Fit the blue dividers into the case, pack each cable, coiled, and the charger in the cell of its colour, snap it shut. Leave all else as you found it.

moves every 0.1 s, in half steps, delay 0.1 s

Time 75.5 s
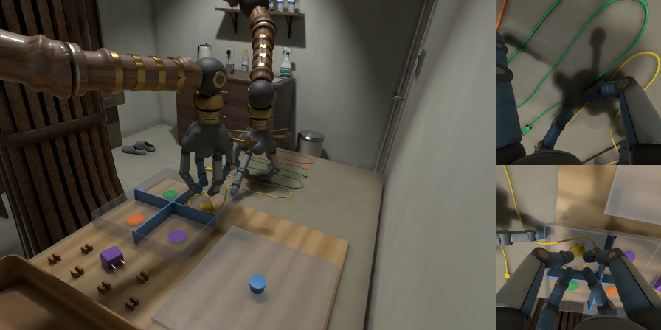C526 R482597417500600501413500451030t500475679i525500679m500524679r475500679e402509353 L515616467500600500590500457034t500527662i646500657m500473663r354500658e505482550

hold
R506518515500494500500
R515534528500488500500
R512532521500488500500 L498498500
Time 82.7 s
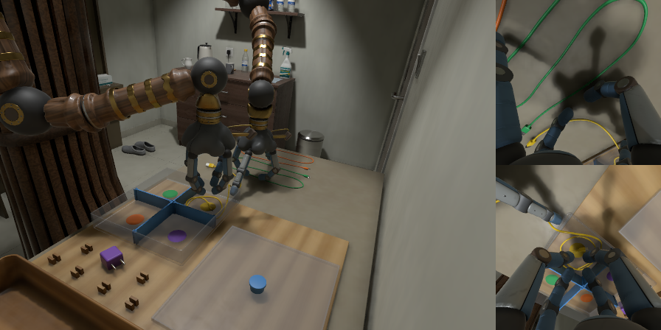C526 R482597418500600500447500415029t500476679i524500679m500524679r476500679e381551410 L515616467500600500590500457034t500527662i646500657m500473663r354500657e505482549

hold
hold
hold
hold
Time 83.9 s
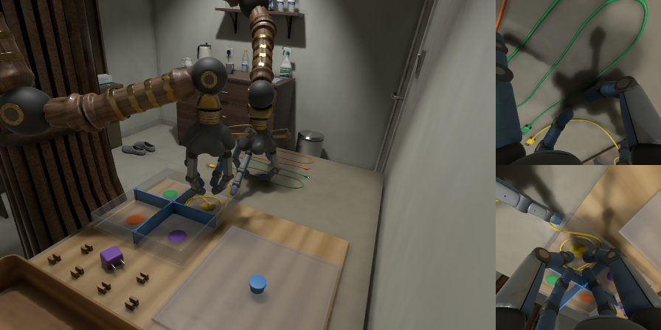C526 R482597418499600500447500415029t500476679i524500679m500524679r476500679e381551410 L515616467500600500590500457034t500527662i646500657m500473663r354500657e505482549

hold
R498500500500458500500
R498502500500414500500
R498504500502398500500
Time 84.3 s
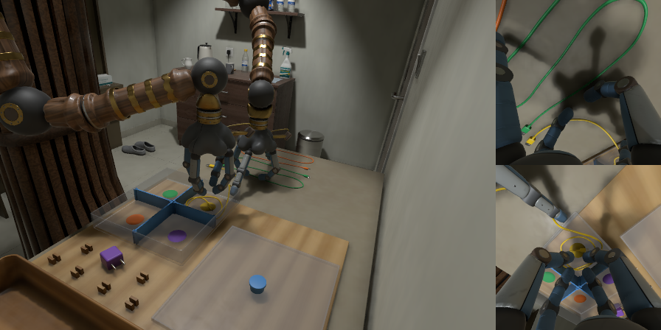C526 R483597418499600500467500406029t500476679i524500679m500524679r476500679e381551410 L515616467500600500590500457034t500527662i646500657m500473663r354500657e505482549

R496504502502398500500e505494474
R496502502500400500500
R498502502500400500500
R498502502500398500500
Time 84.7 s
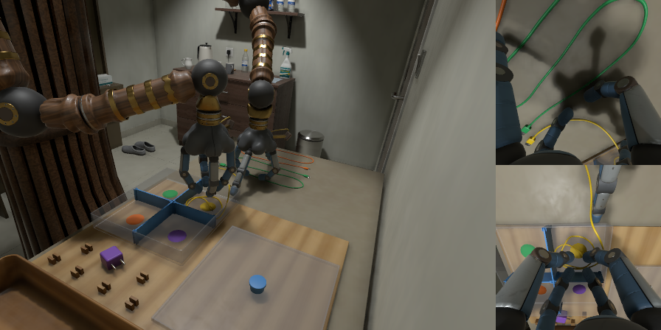C526 R483598418499600499551500414029t500476679i524500679m500524679r476500679e381550405 L515616467500600500590500457034t500527662i646500657m500473663r354500657e505482549

R498502502502398500500e508490469
R498502502502398500500
R498502500500396500500
R496502502500394500500e511486461
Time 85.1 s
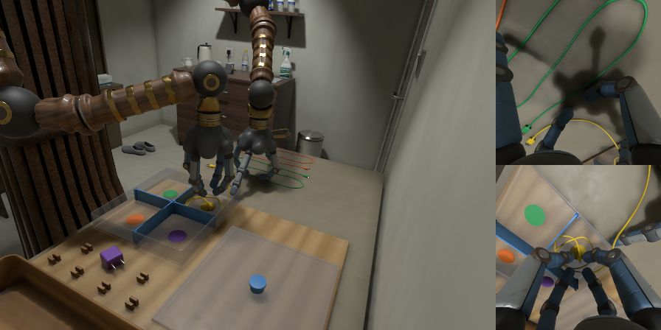C526 R483599419500600499597500475029t500476679i524500679m500524679r476500679e382548399 L515616467500600500590500457034t500527662i646500657m500473663r354500657e505482549

R498502500500394500500
R498502500502394500500
R498502502502394500500e516476450
R498504502500394500500
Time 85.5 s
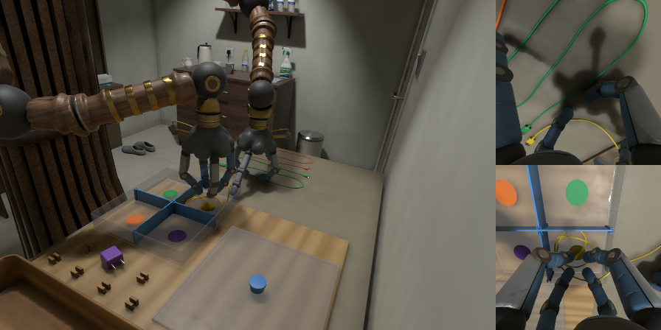C526 R483600420501600499585500553029t500476679i524500679m500524679r476500679e383544389 L515616467500600500590500457034t500527662i646500657m500473663r354500657e505482550

R496504500500394500500
R498502502502394500500
R498500500502394500500e527460441
R498502502500394500500
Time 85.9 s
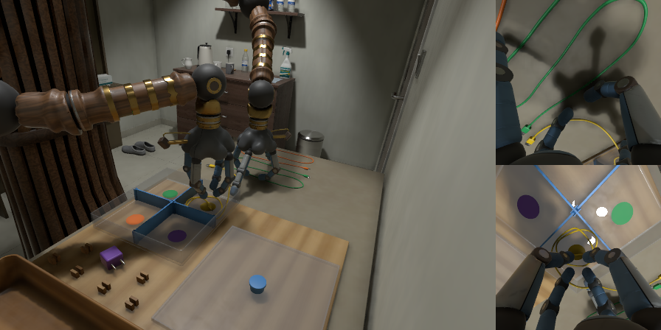C526 R483601420501600500519500598029t500476679i524500679m500524679r476500679e387538378 L515616467500600500590500457034t500527662i646500657m500473663r354500657e505482550

R498502500500394500500
R498502500502394500500
R498502500502394500500
R498506500502394500500
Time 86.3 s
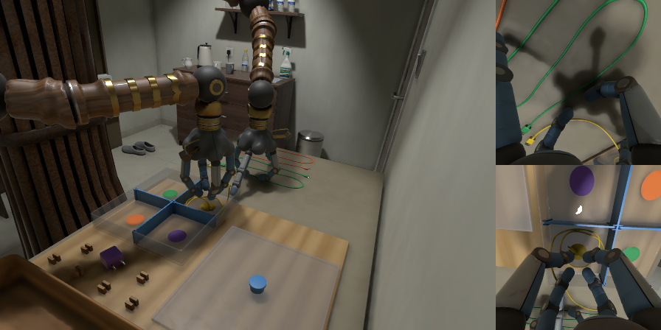C526 R483602420501600500442500582029t500476679i524500679m500524679r476500679e393528366 L515616467500600500590500457034t500527662i646500657m500473663r354500657e506482550

R498510500502394500500
R498520500500422500500
R498530500500466500500m500501500r499500500
R496534500t500497500i503500500m500503500r496500500
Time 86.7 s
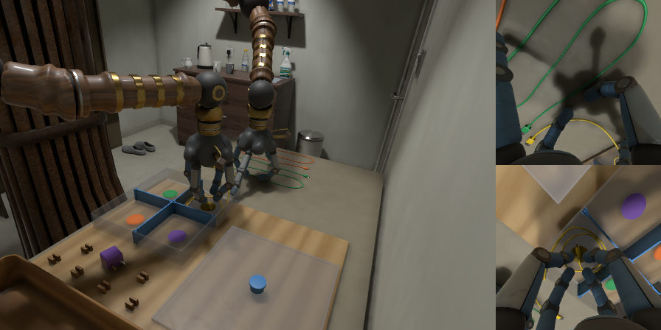C526 R483605420500600500408500539029t500476679i524500679m500524679r476500679e397521361 L515616467500600500590500457034t500527662i646500657m500473663r354500657e506482550

R496528502
R498518500
R498508500t500499500m500502500
R498506500500528500500
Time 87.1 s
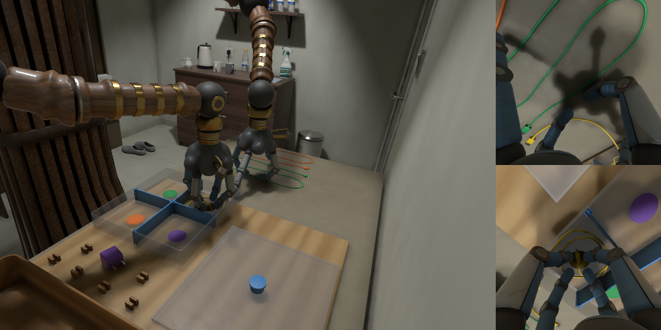C526 R483610420500600501408500539033t500474678i526501678m500526679r475500678e397522362 L515615467500600500590500457034t500527662i646500657m500473663r354500657e506482550

R498506500500572500500t500498501i502499501r497500501
R496506500500600500500m500503501r496500501
R494506497500608500500t500497501i503501501
R496506496498608500500r497499501
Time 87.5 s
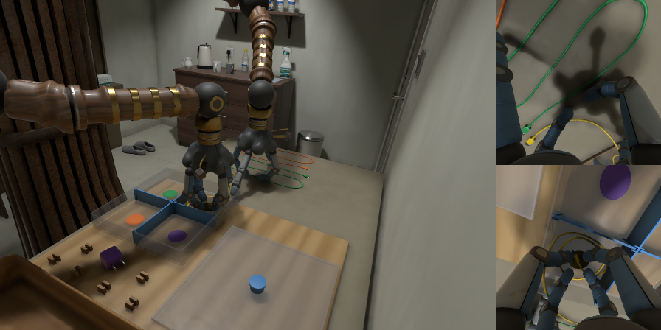C526 R483610419501600501450500586034t500474678i526499678m501527678r472501679e390531370 L515616467500600500590500457034t500527662i646500657m500473663r354500657e506482550

R496506498498608502500e478542550
R496506498500610502500m499502501
R496506496500610500500t500498501i502501501
R496506496500610500500
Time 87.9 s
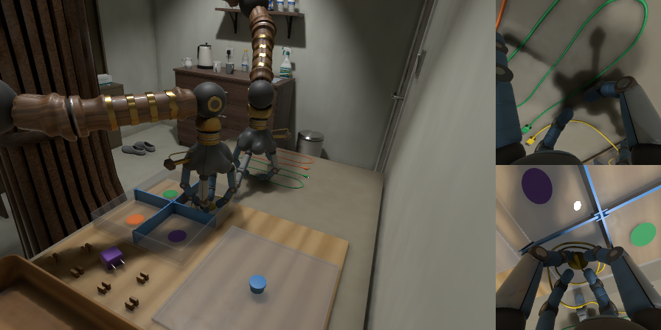C526 R483610419501600500528499596036t500473678i528499678m501528679r474502678e385541381 L515616467500600500590500457034t500527662i646500657m500473663r354500657e506482550

R497506494498610500500i502502502m498502501r497496502
R499506494498610500500t500497502r495496502e490522549
R498506496500610500500r495497502
R498506498500610500500i503502501m499501501
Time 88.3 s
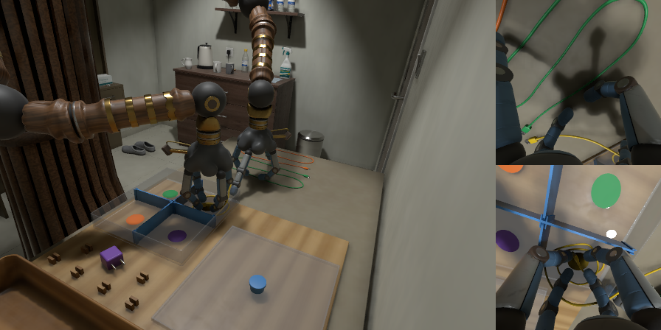C526 R483610418500600500589500546038t500472679i527500679m500529679r472499679e382546392 L515616467500600500590500457034t500527662i646500657m500473663r354500657e505482549

R496508500500610500500
R496508500498608500500t500499501e496512536
R494508501498606500500e499508530
R496508500500604500500e499506528
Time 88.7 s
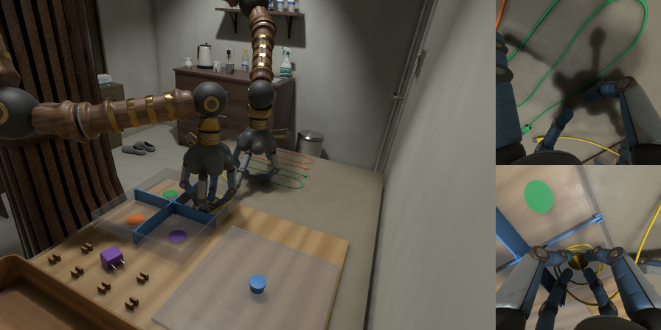C526 R483610418500600499595500469034t500472679i528500679m501526679r471499679e380549401 L515616467500600500590500457034t500527662i646500657m500473663r354500657e505482549

R498508498500604500500e499506526
R498508496500604500500m498504501r498500500e501506522
R496508498500604500500e500504520
R496508500500606500500i501501501r499500500e500504520
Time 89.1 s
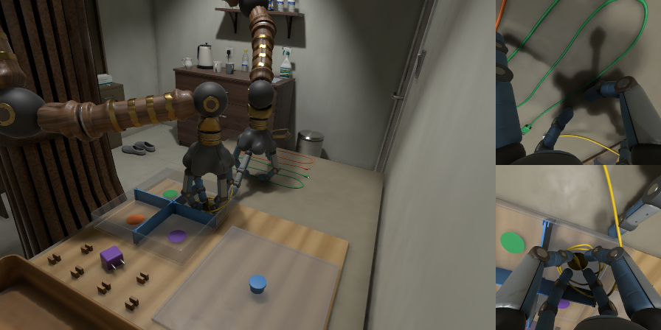C526 R483610418499600500546501411035t500473679i528500679m500527679r471499679e380550406 L515616467500600500590500457034t500527662i646500657m500473663r354500657e505482549

R496508500498606500500m499503501e500504520
R494508497498604500500t500498500e500504518
R494508497498602500500r501500500e500502516
R496508498498600500500i502501501e502502514
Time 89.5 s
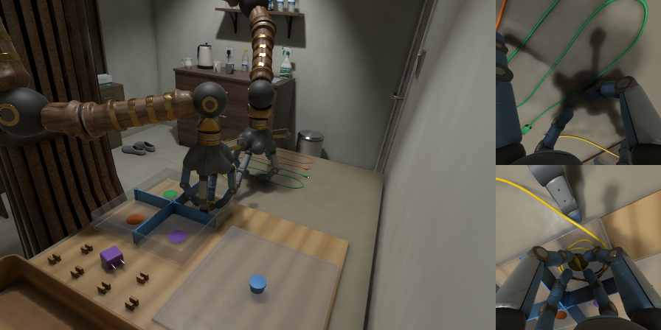C526 R483610419500600500472500404036t500472679i525499678m500528679r471500679e379551410 L515616467500600500590500457034t500527662i646500657m500473663r354500657e505482549

R498506498500600500500t500498501i504502502e503500510
R496506496500600502500i506502502r500500501
R496506496500600502500
R494508499500598500500t500499501i503501501m499502501
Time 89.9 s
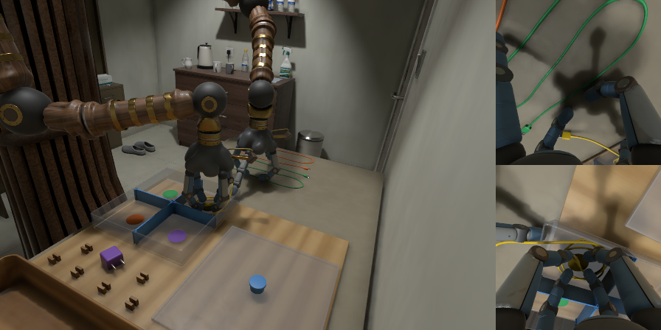C526 R483610418500600500415500448037t500472679i527500679m500529679r472500679e379552413 L515616467500600500590500457034t500527662i646500657m500473663r354500657e505482549

R494508499500554500500t500501500i500501500m500499500r501500500
R494508499500486502500t500512494i482500491m500482491r518500491
R494504497500442502500t500523487i467500480m500467480r533500480
R496498498500428500500t500527483i461500473m500461473r538500473
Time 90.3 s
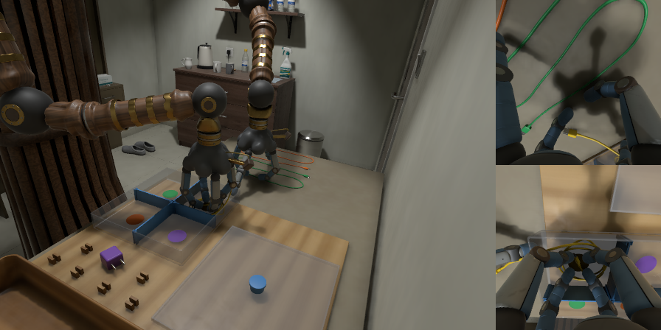C526 R483611418500600500410500456021t500479676i519500675m500520675r482500675e379552414 L515616467500600500590500457034t500527662i646500657m500473663r354500657e505482549

R498482498500438500500t500515491i478500485m500479486r521500485
R496468498500458500500t500509495i484499490m500487492r513502492
R496454500500472500500t500507496i487499492m500489494r510502494
R496448500500480500500t500506497i489499493m500491495r508502495e516492482
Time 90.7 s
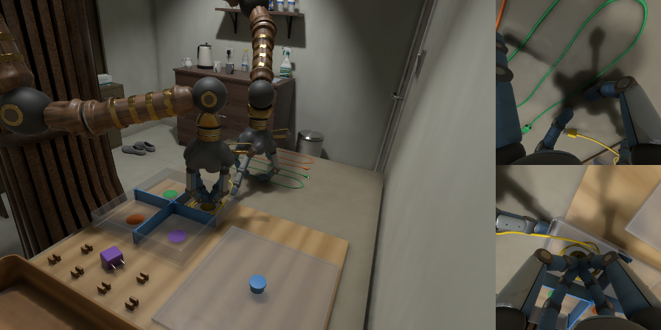C526 R483606418500600500435500424005t500486672i510501671m500510670r492498670e379552412 L515616467500600500590500457034t500527662i646500657m500473663r354500657e506482549

R498452500502482500500t500504497i492500495m500493496r506502496
R498464498502482500500t500502499i494500497m500496498r503502498
R498478500500488502500t500500499i497500499m500499500r501502500
R498490500500494502500t500499500i499500499m501500500r499502500
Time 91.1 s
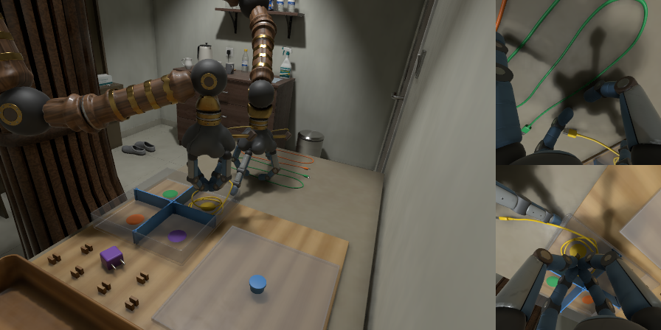C526 R483597418500600500447500415007t500484673i511500672m499511671r490498671e381550410 L515616467500600500590500457034t500527662i646500657m500473663r354500657e505482549

R498498500500498500500t500499501i500500499m501501501r498502501
Rt500499501i501500500m501501501
Rt500501500i498500499m500499499r501501500
Rt500503499i496500498m500496498r503501499
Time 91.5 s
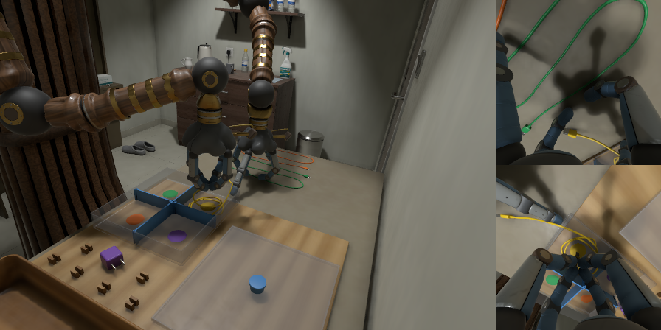C526 R483597418499600500448500415010t500483674i512500672m500513672r488499672e382550410 L515616467500600500590500457034t500527662i646500657m500473663r354500657e505482549

Rt500502500i496500499m500497499
Ri498500500m500498500r501501500
Rt500498502i502500502m500502502r497501502
R496510500500508500500t500496502i505500502m500505502r494500503
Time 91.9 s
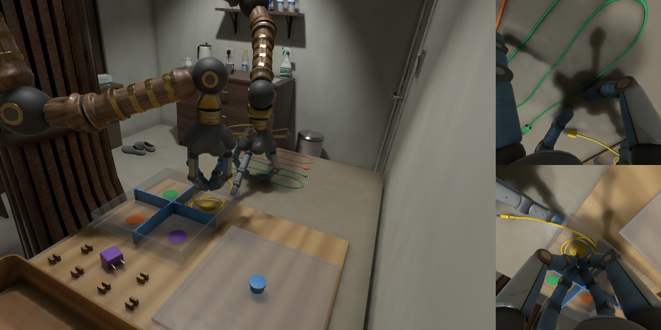C526 R483597418499600500447500415010t500484675i512500673m500513673r489500672e382550409 L515616467500600500590500457034t500527662i646500657m500473663r354500657e505482549

R496524500500518500500t500496502i506500503m500505503r493500504
R496532500500526500500t500496502i506500503m500505503r494500503
R498536498500530500500t500495503i509500504m500508504r491500504
R498538498500532498500
